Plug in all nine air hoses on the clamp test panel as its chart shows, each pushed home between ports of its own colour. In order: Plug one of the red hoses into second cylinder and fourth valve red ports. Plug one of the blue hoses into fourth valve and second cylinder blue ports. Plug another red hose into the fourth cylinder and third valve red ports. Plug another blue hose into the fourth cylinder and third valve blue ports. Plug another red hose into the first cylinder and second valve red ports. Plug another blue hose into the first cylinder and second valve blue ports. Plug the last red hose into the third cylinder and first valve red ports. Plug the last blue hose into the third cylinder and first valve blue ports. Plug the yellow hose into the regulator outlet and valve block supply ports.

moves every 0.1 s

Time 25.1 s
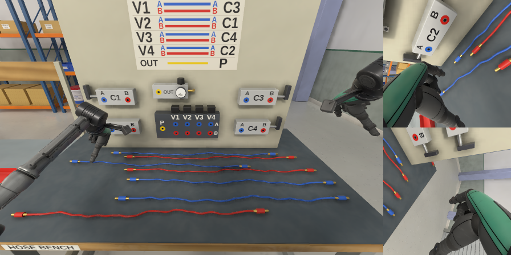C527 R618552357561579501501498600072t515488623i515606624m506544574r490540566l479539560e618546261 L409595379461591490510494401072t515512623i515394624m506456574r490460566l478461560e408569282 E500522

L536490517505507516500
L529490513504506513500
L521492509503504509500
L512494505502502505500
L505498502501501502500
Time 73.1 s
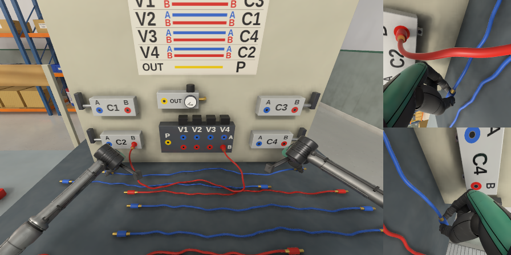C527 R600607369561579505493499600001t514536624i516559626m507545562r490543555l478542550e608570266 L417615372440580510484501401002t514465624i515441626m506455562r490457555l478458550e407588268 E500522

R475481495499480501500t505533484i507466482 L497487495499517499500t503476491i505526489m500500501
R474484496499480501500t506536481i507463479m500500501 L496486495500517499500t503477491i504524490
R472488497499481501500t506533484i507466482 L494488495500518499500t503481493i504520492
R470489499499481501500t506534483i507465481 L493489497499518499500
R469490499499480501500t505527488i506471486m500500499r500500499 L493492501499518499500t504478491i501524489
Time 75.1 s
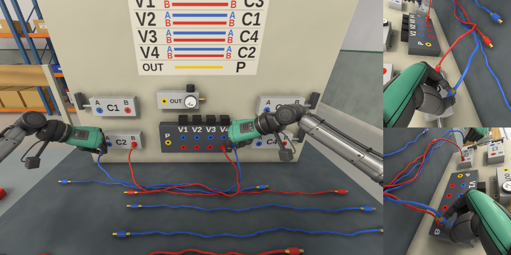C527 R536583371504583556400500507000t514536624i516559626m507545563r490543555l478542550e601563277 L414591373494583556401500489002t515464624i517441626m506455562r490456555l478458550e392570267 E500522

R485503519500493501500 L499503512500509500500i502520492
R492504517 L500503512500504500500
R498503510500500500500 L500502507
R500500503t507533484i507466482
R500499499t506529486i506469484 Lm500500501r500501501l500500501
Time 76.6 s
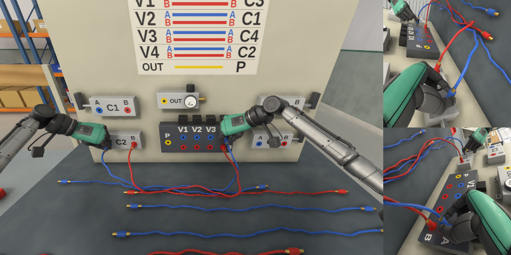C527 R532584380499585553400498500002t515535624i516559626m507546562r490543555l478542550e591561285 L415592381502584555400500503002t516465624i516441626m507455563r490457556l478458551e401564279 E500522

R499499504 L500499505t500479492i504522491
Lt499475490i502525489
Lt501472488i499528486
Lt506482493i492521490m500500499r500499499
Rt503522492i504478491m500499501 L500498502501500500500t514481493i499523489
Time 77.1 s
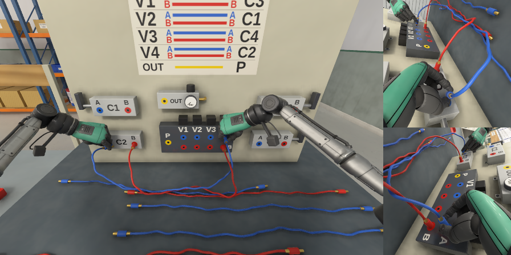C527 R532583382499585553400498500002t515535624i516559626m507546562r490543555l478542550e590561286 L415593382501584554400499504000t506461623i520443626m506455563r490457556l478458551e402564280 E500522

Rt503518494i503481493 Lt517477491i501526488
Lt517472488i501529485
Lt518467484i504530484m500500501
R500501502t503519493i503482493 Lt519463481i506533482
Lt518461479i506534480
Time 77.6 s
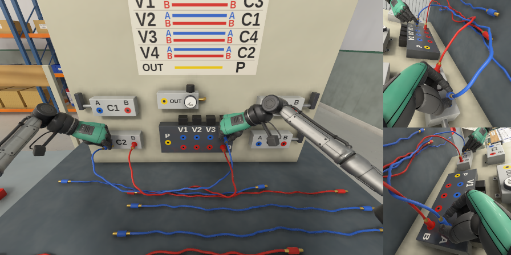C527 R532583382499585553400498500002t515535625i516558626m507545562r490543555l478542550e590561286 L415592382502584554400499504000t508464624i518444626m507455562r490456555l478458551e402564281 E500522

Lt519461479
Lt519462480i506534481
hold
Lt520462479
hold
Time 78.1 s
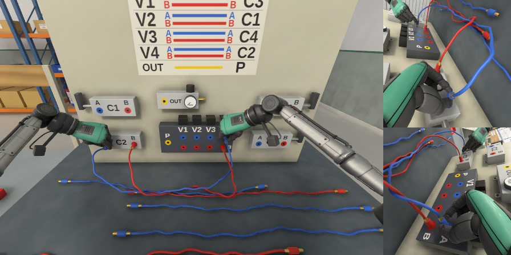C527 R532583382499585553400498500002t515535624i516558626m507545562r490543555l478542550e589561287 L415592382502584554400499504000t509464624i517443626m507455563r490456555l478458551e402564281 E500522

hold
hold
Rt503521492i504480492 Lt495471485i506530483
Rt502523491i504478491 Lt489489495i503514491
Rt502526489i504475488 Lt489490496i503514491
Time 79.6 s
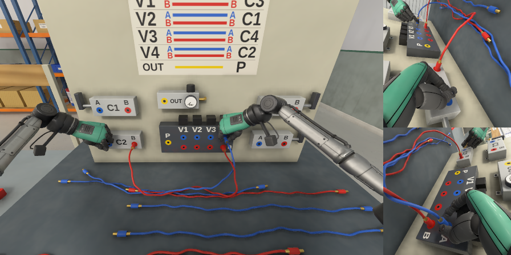C527 R532584383502585553400499504001t515535624i519558626m507545563r490543555l478542550e590561286 L415592383501584555400499503000t528451621i517453624m507457570r490459562l478460557e402563280 E500522

Rt504520493i500481492 Lm500499500
R500500500t505518494i500482493 Lt491505501i497498500
R501499502500501500500t506521493i503481493 Lm500500499
R501499505t506525490i504478491 Lt492504501r500499499l501499499
Rt505528488i504473488 Lt492505501
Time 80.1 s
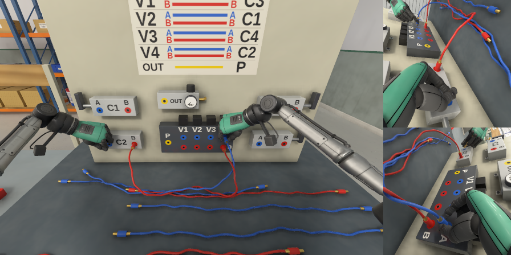C527 R532584383502585553400499504001t516535624i519559626m507545563r490543555l478542550e589561287 L415592383501584555400499503000t528452620i517454624m507456569r490459562l479460556e402563280 E500522

Rt505530486i503469484 Li496496501
Rt506533484i505466482 Lt492505501i496495501
Rt507536481i507464479
Ri508464480 Lt493505501i496495501
Lt493505501
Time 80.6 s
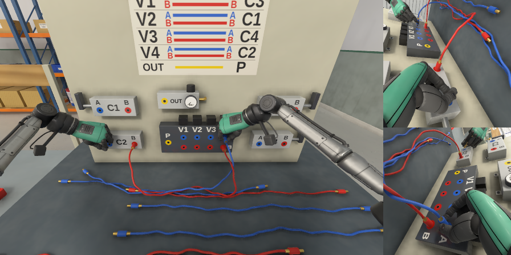C527 R532584383502585552400499504000t516536624i516558626m507545563r490543555l478542550e589561287 L415592383501584555400499503000t528453618i518455624m507457569r490459561l479460555e402563281 E500522

Rt504523490i505477490
R502500501t501504499i501496499
Rt500499500i500501500 Lm500500499
Rt500499500i500501500 Li496494502
R501500499t500499500i500501500
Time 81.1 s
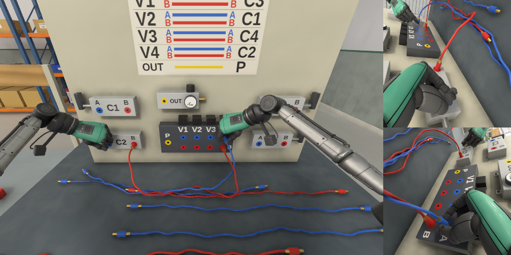C527 R532584383502585553400499505004t516534624i516561626m507545563r490543555l478542550e589561286 L415592383501584555400499503000t528454618i518455624m507456568r490459561l479460555e402563280 E500522

R500501494501498500500t500498500i500502500
R499503489502496500500t500495500i499505500m500499503r500498502l500499502
R500504488503496501500m500499504r500499503l500499503 Lt493505502
R500503490503497501500i500503499m500497506r500498507l501498506
R500502494m499500507r500500505l501499503
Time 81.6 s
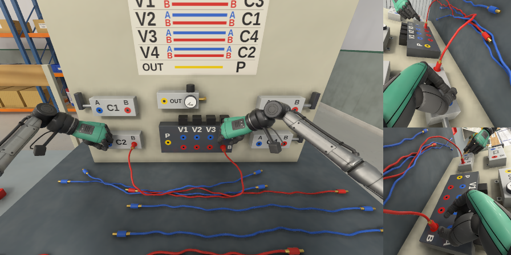C527 R532585379498583556400499499009t515529624i515565626m507542568r490541560l478540555e593563283 L415592383501584555400499503000t528453618i518454624m507457568r490459561l479460555e402563280 E500522

Rm499501505r500499503
Rm500500503r500500502l500500502
Rm500500502r500500502
Rm500500502r500500502
Rr500500502l500500502
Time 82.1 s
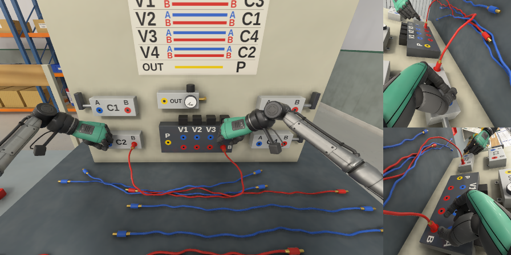C527 R532585378498583556400498499010t515529624i516566625m506543573r490541564l478540558e593564283 L415592383501584555400499503000t528453618i517454624m507457568r490459561l479460555e402563280 E500522

R501499499m500501502
Rm500500501r500500502
Rm500500501r500499501 Lt493505502
R500499500r500499501l501499501
hold
Lt496503501i496496501
R500500500 Lt499503501i497497501m500500501
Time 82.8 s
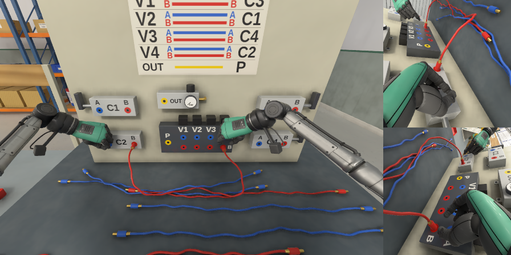C527 R532585378498583556400498499010t515529624i516566625m506543574r490540566l479539560e594564283 L415592383501584555400499503000t523458619i516448626m507457568r490459561l479460555e402563280 E500522

R500499501 L500499501t498510501i496490501m500500504r500500502l500500502
R500495499 L500496500t496516503i495486502m500500506r500501505l500502503
R500490496 L500492497t495514503i496486502
R502484492500503500500 L498486494500497500500t496508502i497491500l500501502
R505479490501508499500 L497481492501494500500t497502501
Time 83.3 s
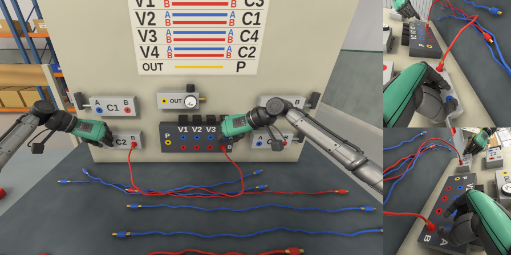C527 R532581377499583556400498501010t515529624i516566625m506543574r490540566l479539560e595562282 L414589382500584555400499502013t519473622i514433628m507457574r490460566l479462558e401563279 E500522

R511484489501513499500 L493480491501489500500i499501498l500499501
R518496489501516500500 L488484491501486500500t498499501
R521509491500518500500 L483494493501485500500t499499501
R521517494501519500500 L481505495501484500500t499499501
R520522496501519499500 L481513498502484500500
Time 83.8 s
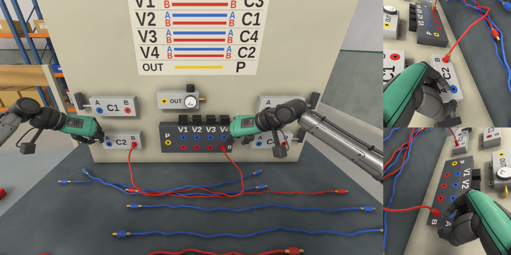C527 R542581372516582555405499530010t515529624i516566625m506543574r490540566l479539560e603563275 L407584378487583555403499477012t516473624i515434627m507456574r490460566l479461559e393566270 E500522

R520522496501519499500 L482516499502484500500
R520520495501519499500 L481515498501484500500
R522518494501519500500 L480513497501485501500t499499500
R524517493501520500500 L479512497502485501500
R524516494501520499500 L478511498502484500500
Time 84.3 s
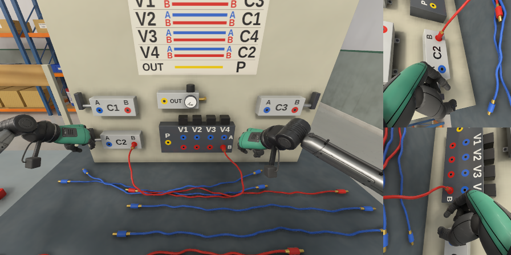C527 R554591369535581547421499561010t515529624i516566625m506543574r490540566l479539560e608566268 L396592377471581551413500451011t515472624i515434627m507456574r490460566l479461559e388570262 E500522

R523518495501519499500 L479513500501484500500
R521520495501519499500 L481515503501484501500
R519523496501519499500e499506497 L485519505501484501500
R516524497501519499500 L489521506502484500500
R512524498501518499500 L492522507502485500500
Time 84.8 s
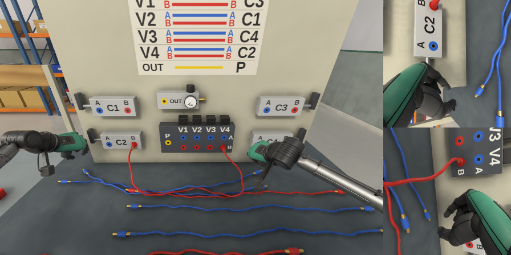C527 R565601367549580535444498583010t515529624i516566625m506543574r490540566l479539560e608570266 L387599378458580543429501429011t515471624i515434627m507456574r490460566l479461559e388573260 E500522

R508524498501515499500 L495520507501487501500
R505522499500509500500 L498517507500492501500
R503520499500504500500 L499515506
R502513499 L500509503
L500503501
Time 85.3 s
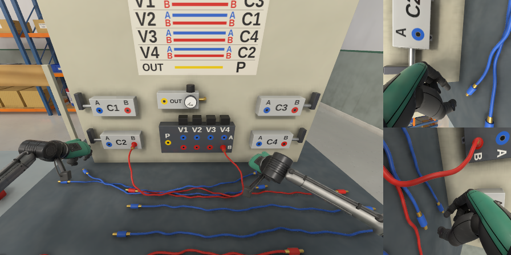C527 R568613366555579526461498592010t515529624i516566625m506543574r490540566l479539560e606574266 L385609381452580537441502419011t515471624i515434627m507456574r490460566l479461559e391576262 E500522

L500500500t500500501
hold
R500500501
R499505509500499500500 L502507499
R499510520 L505517497501501500500
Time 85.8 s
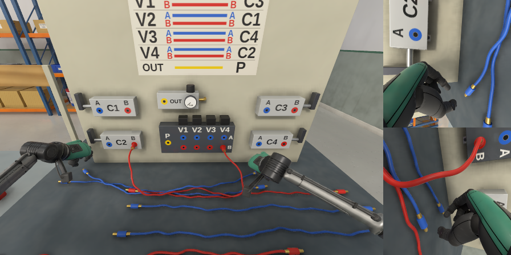C527 R568614367555579526460498592010t515529624i516566625m506543574r490540566l479539560e605575267 L385610381452579537441502420011t515471625i515434627m507456574r490460566l479461559e391576262 E500522

R498516527500499500500 L505527498
R499519529 L502530499500501500500
R499517523 L500524500
R500512513i500500501 L500514500
R501506506 L501506500
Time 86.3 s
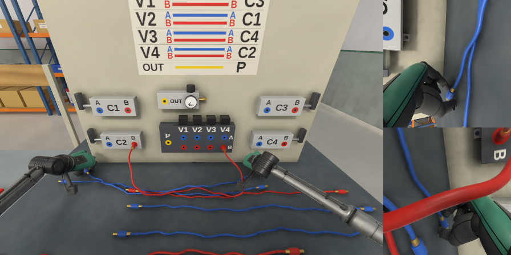C527 R568623379555579526460498591010t515529624i515566626m506543574r490540566l479539560e596578273 L386623381452579538440502420011t515471625i515434627m507456574r490460566l479461559e393580261 E500522

hold
hold
R500500499
Lt501500499
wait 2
R500502500
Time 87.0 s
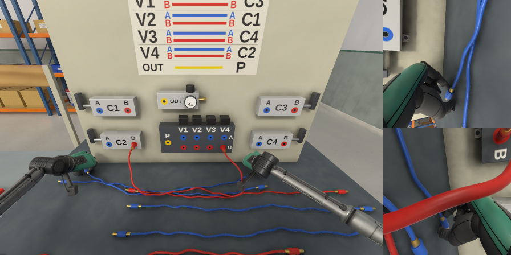C527 R568623380555579526459498591010t515529624i515565626m506543574r490540566l479539560e596578273 L386623381452579538439502420011t515471624i515434627m507456574r490460566l479461559e393580261 E500522

R500503500t499500500 Lt501500500
R500503500 Li499500499
Lt501500501i499501499
Rt501500500i500500499 Li499500500
hold
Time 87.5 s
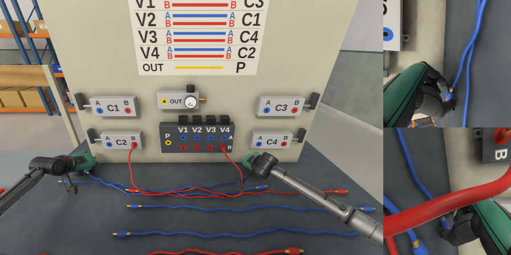C527 R568623380555579527459497591010t514529624i515565626m506543574r490540566l479539560e596578274 L386623381452579538440502420010t515471624i515435626m507456574r490460566l479461559e393580261 E500522

L500500501
L501499502
Rt502502500i500499500 L502499503
Rt502507499i501495499m500500498r500500498l500501498 L502501502
Rt502511498i501491498m500500497r500500497l501500497 L501503501
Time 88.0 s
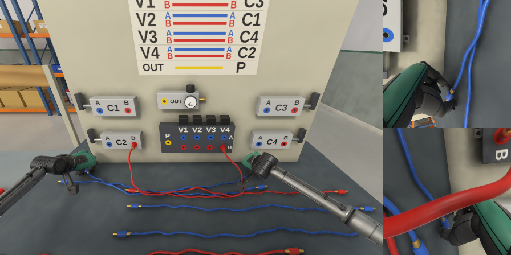C527 R568623380555579526459498591010t514529624i515564625m506543574r490540566l479539560e596578274 L387623381452579538440502420011t515471625i515434627m507456574r490460566l479461559e394580262 E500522

Rt502509498i501492498m500500497l501500497
Rt501504499i500497499m500500497r500500497l501500497 Lt501500500
Rt501497501i499503501m500500497r500500497
Rr500501498l500501499
R501502500t501501500i500499500m500500501r500501501l500500501 Lt501494500i500508500
R502503500t503511497i502490497m500500501r500501501l500500501 Li500509500
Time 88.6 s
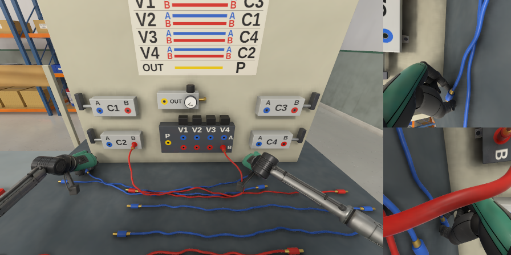C527 R568623380555579527459498591005t514533624i515562625m507544569r490540561l479540555e596578274 L387623382452579538440502420011t514472625i515434627m507456574r490460566l479461559e394580262 E500522

Rt503521492i503480492m500500498r500501499l500500499 Lt501494500i501510500
R502503500t504524490i504476490r500500497l500500498 L499502500t500494500i501511498
Rm500500497 Lt501496499
Rt503521491m500500497r500500497l500501498 Lt502486495i503519493m500500498r500500498l500500499
Rt505521491m500500497l500501498 Lt503476490i505528488m500500497r500500497l500500497
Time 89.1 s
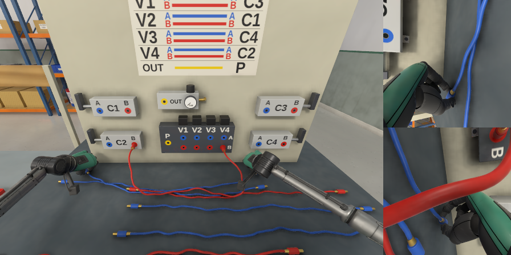C527 R568622381555579527459496591000t511538622i525557624m507544567r490541559l479540554e596578274 L387623382452579539439502420003t514467625i516442627m507456574r490460566l479461559e394580262 E500522

Rt508520492m500500497r499501498 Lt504471487i506531485m500500497l501500497
Rt511520492m500501498r499501498l500501498 Lt504472488i506530486m500500497r500500497
R500508498t513520492i495480490 Lm500500497r500500497l501499498
Lt504474489m500500497l500500498
Rt515521491i497480490m500501499r500501499 Lm500500497r500500497l500500498
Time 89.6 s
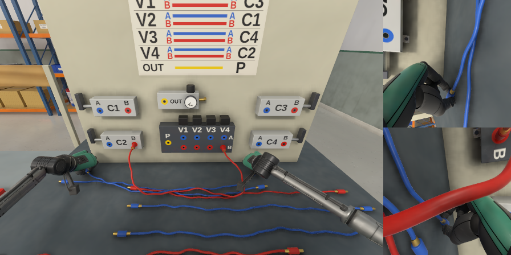C527 R568623380555579527459497591001t511536623i516558624m507545563r490542557l478541551e596578273 L387623382453579539439503420001t515466624i516443627m507456569r491460561l479460555e394580262 E500522

R501498500t506514495i503487495 Lm500500497l500500498
R500490498t495504498i505498499m500499500r500500501 Lm500500497r499500497l500499498
R499482493t493502498i505500500m500499501r500499501
R499476484t494501499i504500500 Lm500499497r500499498l500499498
R499478477i501500500e518491490
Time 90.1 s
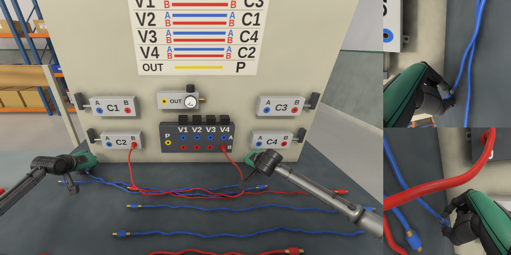C527 R568617376555579527459498591002t509535622i521560624m507544563r490542557l478541551e599576271 L387623382452579539439502420002t515466624i516443627m507456564r490460558l478459552e394580262 E500522

R499485475i501500500
R499492477t502496501i499502501m500500503r500500502l500499501 Lr499499499l500499499
R499497482t504494501i497503501m500500506l501498505
R500499488t505494502m500499507r500499506l500499504
Ri496502500m500500506r500499504l500499503 Lr500498499
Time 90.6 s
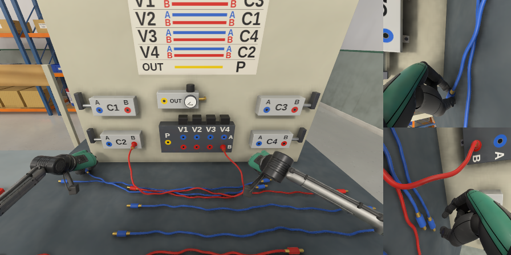C527 R568612365555579527459497591008t512531624i519562625m507544569r490541560l478540555e606574266 L387623381452579539439502420002t515466624i516443627m507455563r490458556l478458551e394580262 E500522

Rt502499501i497502500m500500505l500500502
Rr500500502
Rt501500500r500500502l501500502
Ri499501500r500500502
Rr500500502l500500502
R501495501500501500500r500500502l500500502
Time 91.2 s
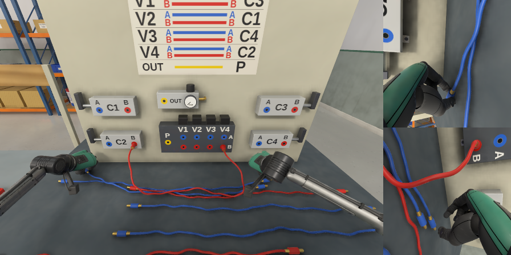C527 R568612365555579526459498591010t514529625i515565625m507544574r490540565l479539558e606574266 L387623381452579539439502420002t515466624i516443627m507455563r490457556l478458551e394580262 E500522

R502491502500503500500
R504490504500507500500
R506493506500511500500
R506496506500511500500
R505498506500510500500
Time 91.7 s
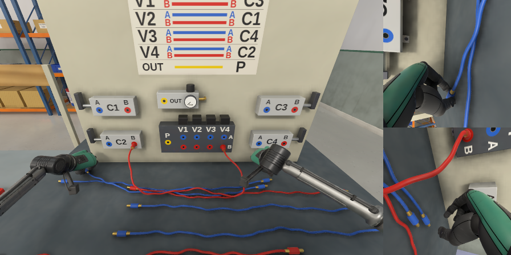C527 R570608367557580520470498595010t514529625i515565625m507544574r490540566l478539559e603574269 L387623381452579539439502420002t515466624i516443627m507455563r490457556l478458551e394580262 E500522

R504499505500508499500
R503500503500506499500
R501500501
hold
hold
hold
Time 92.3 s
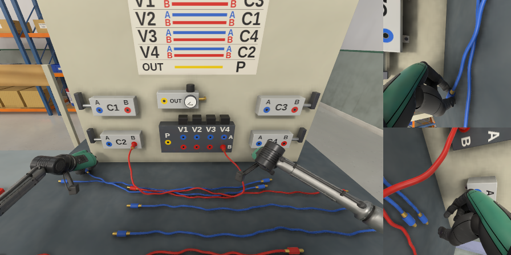C527 R572608368560579514481498598010t514529625i515565625m507544574r490540566l478539559e601574271 L387623381452579539439502420002t515466624i516443627m507455563r490457556l478458551e394580262 E500522

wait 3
R499501501
hold
hold
R500499500
R495501501
R486505502
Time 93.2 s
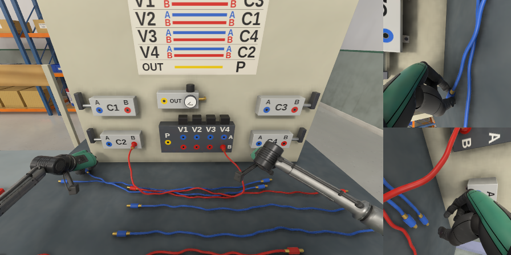C527 R571608368560579514481498598010t514529625i515565625m507544574r490540566l478539559e600575272 L387623381452579539439502420002t515466624i516443627m507455563r490457556l478458551e394580262 E500522

R479511503
R478515504
R483520503
R492527502
R498527500e496505498
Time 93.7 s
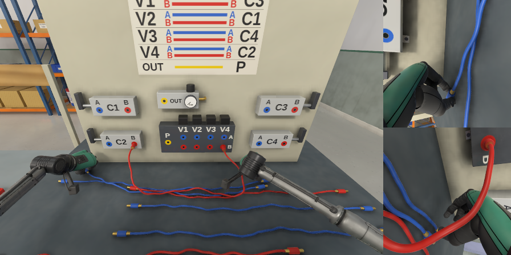C527 R563620370560579513481498598010t514529625i515565625m507544574r490540566l478539559e593579274 L387623381452579539439502420002t515466624i516443627m507455563r490457556l478458551e394580262 E500522

R500518500e499502499
R500508500
R500504500
hold
Rt501500500
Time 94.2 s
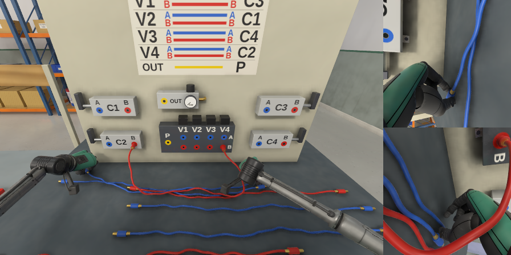C527 R563623370560579514481498598010t514529624i515565625m507544574r490540566l478539559e593580274 L387623382452579539439502420002t515466624i516443627m507455563r490457556l478458551e394580262 E500522

hold
Rt502500500
hold
R501500498
R504500493
R509500492
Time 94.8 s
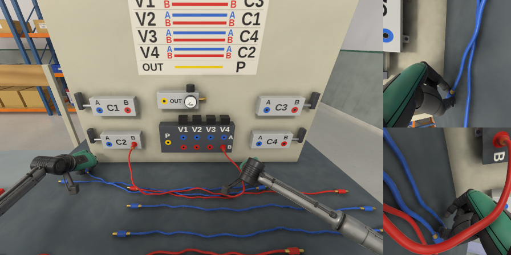C527 R563623368560579514481498598010t515530624i515565625m507544574r490540566l478539559e594580273 L387623382452579539439502420002t515466624i516443627m507455563r490457556l478458551e394580262 E500522

R514500497t501499500
R517500502
R518500504
R515501503
R508502502
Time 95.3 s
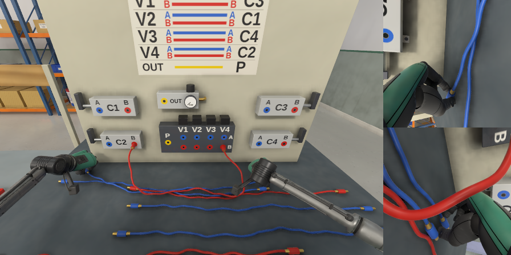C527 R571623368560579514481498598011t515529624i515565625m507544574r490540566l478539559e599579270 L387623382452579539439502420002t515466624i516443627m507455563r490457556l478458551e394580262 E500522

hold
R500502500t501499500
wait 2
R501502501t501501500i500498500
R501503501t501503500i501495500
hold
Rt501504500i501495500
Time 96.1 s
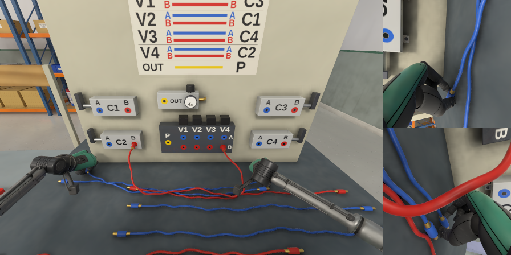C527 R572623369560579514481497598008t514531624i515563626m507544574r490540566l478539559e599579270 L387623382453579539439503420002t515466624i516443627m507455563r490457556l478458551e394580262 E500522

Ri501494500
R501503500499500500500t501503501i501493500
Rt500503500i501492499
Rt500499500i500495499 Lt505473488i506529486
Rt501509497i502487496m500500499r500500499l501500499
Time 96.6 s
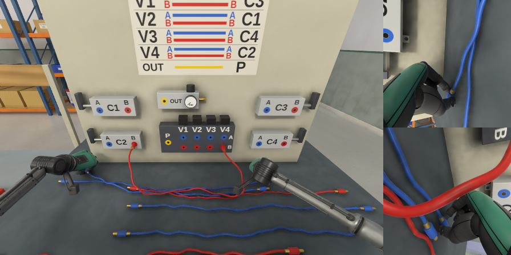C527 R572623369560579514480497598004t515533625i515560627m507544574r490540566l478539559e599579270 L387623382453579539439503420002t515466624i516443627m507455563r490457556l478458551e394580262 E500522

Rt502520493i504478491m500500497r500500497l501500497
R500503499t504527489i506471486
Rm500500497r500500497
Rt503526489m500500497r500500497l500500498
Rm500500497l500500498
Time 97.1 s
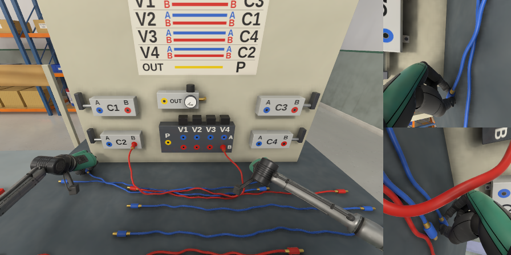C527 R572623369560579514481497598001t515535624i516558626m507544570r490540563l479539556e599579270 L387623382452579539439502420002t516466624i516443627m507455563r490457556l478458551e394580262 E500522

Rm500500497r500500497l501501498
Ri506472487m500500497r500500497l501501498
hold
Rm500500497r500501497l500500498
hold
Rt505529487i507468484m500500497l500501498 Lt504468485i507533483
R500502499t505534483i508463479m500501498r499501499l500501499 L499501500t505464482i508537479
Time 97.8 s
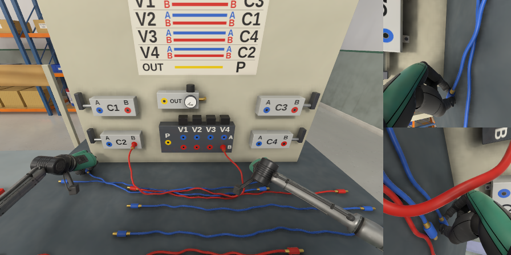C527 R572623369560579514481498598001t515535624i516558626m507544564r490541557l479541551e599579270 L387623382452579539439502420002t515466624i516443627m507455563r490457556l478458551e394580262 E500522

R500501499 L499500500t505463481i508538478
R500499500t505535482r500501499 L499499500
R500497500r500502499 L500497499
R499493500t505532485i507465481 L501495496t504470487i506532484
R497487499500498500500t504524490i506472487m500500499r500501499l500501499 L501494493500501500500t503478492i504525490m500499498r500500499l500500499
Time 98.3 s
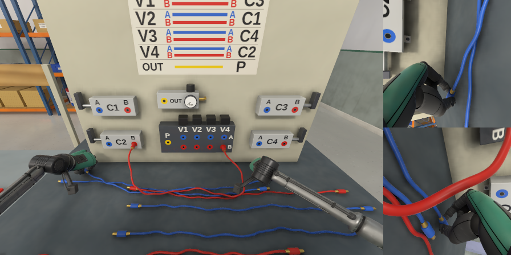C527 R572621369560579514480498598001t515535624i516558626m507545563r490543556l478541551e599578270 L387621380452579538439502420002t515466624i516443627m507455563r490457556l478458551e393580261 E500522

R494481499500493500500t503516494i504480492r500501499 L503490490500505500500t502482493i503520492m500499499
R491476498499487501500 L504486487500508500500
R490474498499484501500 L506482487500511500500t503479493i504522491l500500501
R491473498499482501500t503518494i499478491 L507481487499512500500t504475491i505526489m500501501r500500501e486487489
R489473498499481501500t504516495i497479491 L508481489499513500500t504472488i506529486l501500501
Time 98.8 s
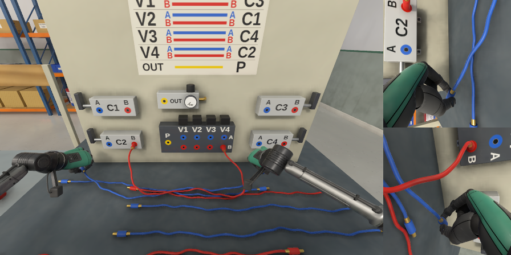C527 R567608368554580528455499589002t514535624i517558626m507545562r490544555l478542550e605573268 L390614374459579545427501432002t515466624i516443627m507455562r490457555l477458551e387576255 E500522

R487475498499481501500t506520493i500476490 L510481491500513499500t504468486i506532484
R484479499499481500500t505520493i504479492 L512483494500513499500t505465483i508535481
R483481499499481501500t504522492i504479491 L514484496499513500500t505463481i508538478
R481484499498481501500t504526490i505475489 L515484499499513500500t505465483i507536481
R480485499498480501500t504529487i506472486m500500501e503489503 L516485500499513500500t504473489i506528487m500499499r500499499l500500499
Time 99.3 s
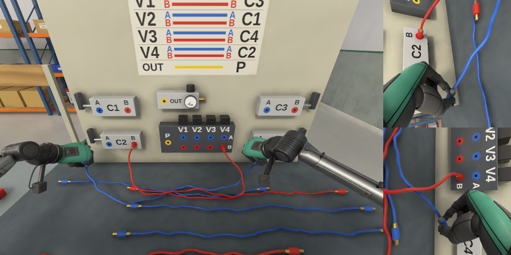C527 R559598368542581541430500571002t516534624i516557626m507545562r490544555l478542550e609568267 L397606372470579553414501449001t515466624i516443627m507455563r490457556l478458551e385572254 E500522

R478485500499480501500t504532485i507469484e501490505 L516486500500513500500t503481493i504521492
R478484500499481501500t504535483i507466481r500499500 L516485499500513500500i504520492
R478483500499481501500t505536481i508464479 L515484498499513499500t502481493
R478481500499481501500 L515483496499513499500i498521491r499501500l500500501
R478482500499481501500 L515483495499512500500t504482494m500501501
